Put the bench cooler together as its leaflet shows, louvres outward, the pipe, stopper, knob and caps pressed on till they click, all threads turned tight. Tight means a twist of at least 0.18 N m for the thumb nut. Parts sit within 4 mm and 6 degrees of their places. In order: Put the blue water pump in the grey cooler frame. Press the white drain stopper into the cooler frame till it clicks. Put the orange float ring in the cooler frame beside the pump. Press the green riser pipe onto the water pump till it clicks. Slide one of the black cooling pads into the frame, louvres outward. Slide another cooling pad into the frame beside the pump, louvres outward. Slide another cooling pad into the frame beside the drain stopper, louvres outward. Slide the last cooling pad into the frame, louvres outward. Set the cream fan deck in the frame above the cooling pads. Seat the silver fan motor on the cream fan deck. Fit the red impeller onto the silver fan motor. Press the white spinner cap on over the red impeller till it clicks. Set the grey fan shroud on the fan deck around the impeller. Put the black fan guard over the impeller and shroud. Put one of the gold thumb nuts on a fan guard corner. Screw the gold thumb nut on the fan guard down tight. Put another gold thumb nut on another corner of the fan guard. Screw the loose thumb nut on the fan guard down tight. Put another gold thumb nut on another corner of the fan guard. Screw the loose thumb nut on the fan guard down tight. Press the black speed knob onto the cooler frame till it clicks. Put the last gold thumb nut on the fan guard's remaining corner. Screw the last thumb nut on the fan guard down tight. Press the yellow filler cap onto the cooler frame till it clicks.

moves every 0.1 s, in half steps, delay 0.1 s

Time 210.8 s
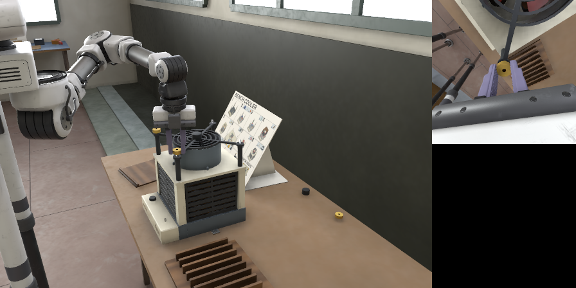C523 R470611489499600499600501509023e409548555

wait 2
R500504500
R500506500500508500500
R500506500500546500500
R500504500500588500500e510540510
R500502500500614500500
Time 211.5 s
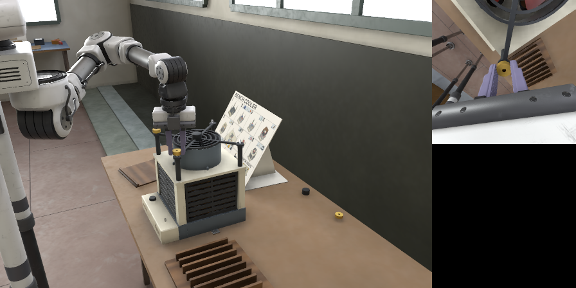C523 R470612489499600499599501489023e410551556

R500502500500618500500
R502502499500620500500e513550510
R502502499500620500500
R502502499500620500500
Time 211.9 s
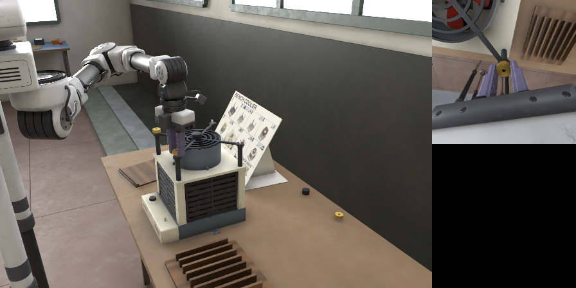C523 R471612489500600500559500419023e413561558

R500502500500618500500
R500502500500618500500e505522503
R500502500500620500500e501506502
R502502499500620500500
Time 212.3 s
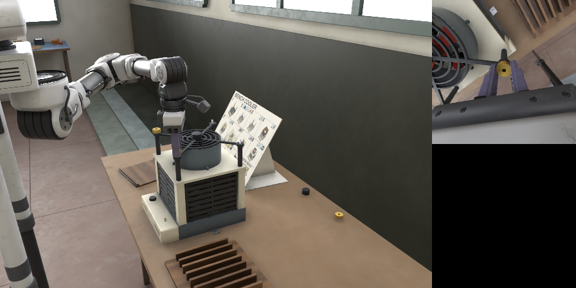C523 R471612489500600500479500402023e414565558

R502502499500618500500e500496500
R500502500500618500500
R500502500500618500500e503512500
R500502500500618500500e500498500
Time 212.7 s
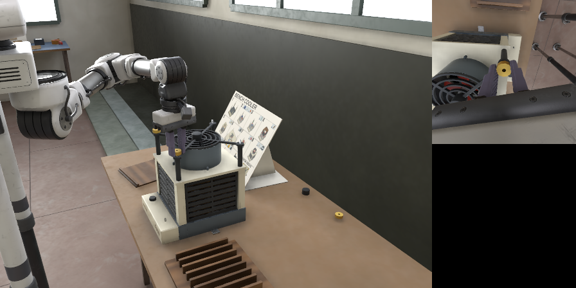C523 R471612489500600500413500450023e414567558

R500502500500618500500e497494500
R500502500500618500500e501504502
R500502500500618500500e500498500
R500502500500618500500
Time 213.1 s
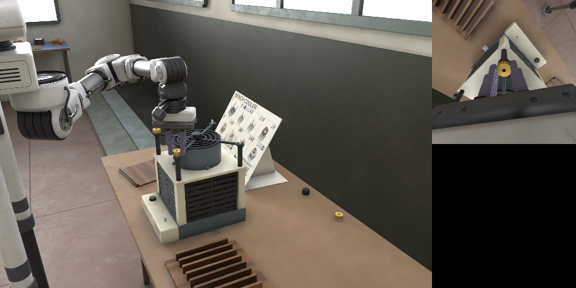C523 R470612489500600499405500531023e414566558

R500502500500618500500e500498500
R501502502500620500500e497494500
R501502502500618500500
R501502502500618500500e498496501
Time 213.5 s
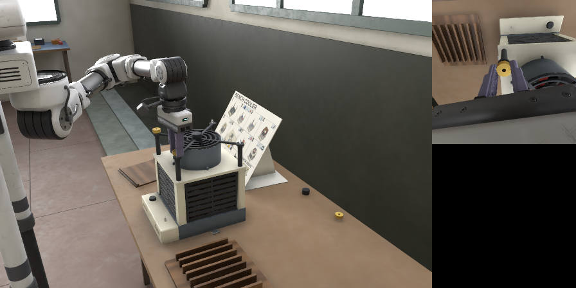C523 R470612489500600499460501591023e414567558

R501502502500618500500e500498500
R501502502500618500500
R501502502500610500512
R501502502500576500500
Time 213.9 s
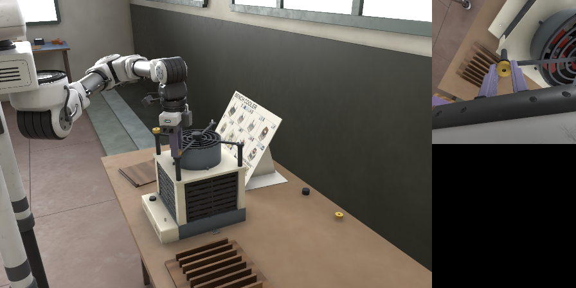C523 R470612489499600499540501592023e415569558

R501502502500536500500
hold
hold
hold
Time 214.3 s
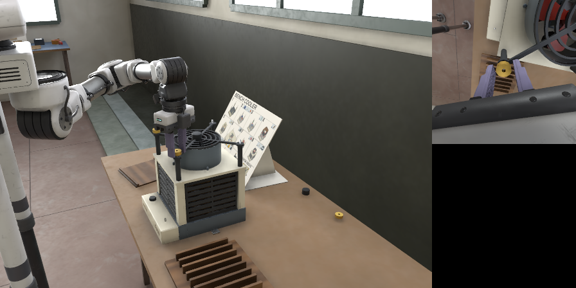C523 R471612490499600499562501579035e415571558

hold
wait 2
R500500500500454500500
R500500497500406500500
R499498498500384500500
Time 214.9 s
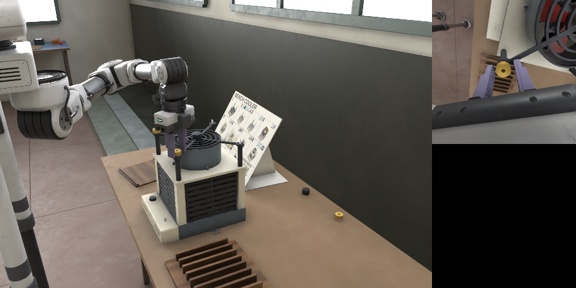C523 R471612490499600499544501590035e414568558

R500500500500382500500
R500500500500382500500
R500500500500380500500
R500500500500380500500e487450493
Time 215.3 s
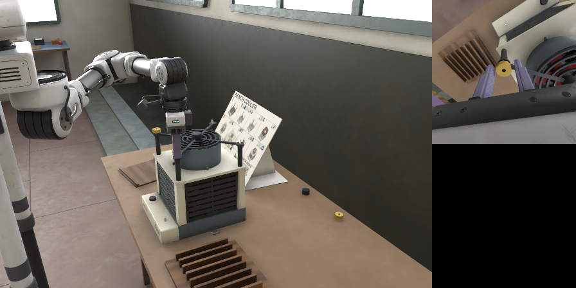C523 R471612489500600499463500593035e412560558

R500500500500382500500
R500498500500382500500
R500498500500382500500
R500500500500382500500
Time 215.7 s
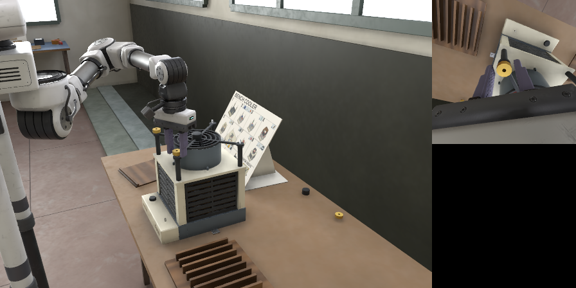C523 R471612489499600500406500534035e410550556

R500500500500382500500e495486497
R500500500499380498500e496498501
R500500500499380498500e498510504
R500500500500382500500
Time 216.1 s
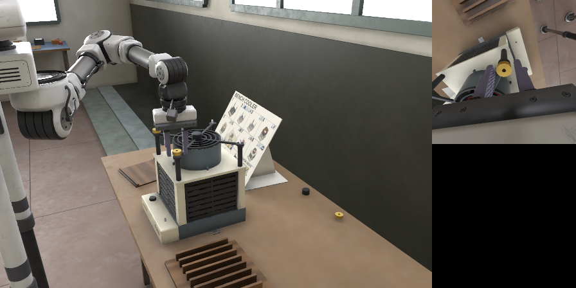C523 R471612489500600499412499452035e409547555

R500500500500382500500e501504502
R500500500500382500500e499496498
R500500500500382500500e502510503
R500500500500382500500e499496498
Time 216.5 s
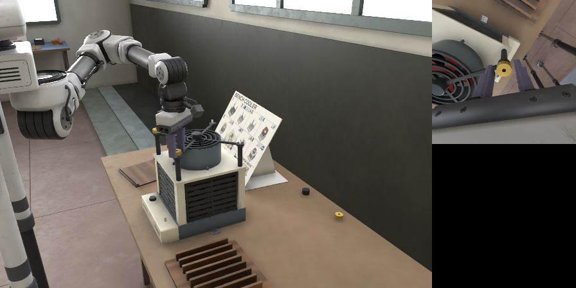C523 R471612489500600499477499403035e409547555

R499500498500382500500e502510503
R500500500500380500500e499496498
R500500500500380500500e502508503
R500500500500382500500e499496498
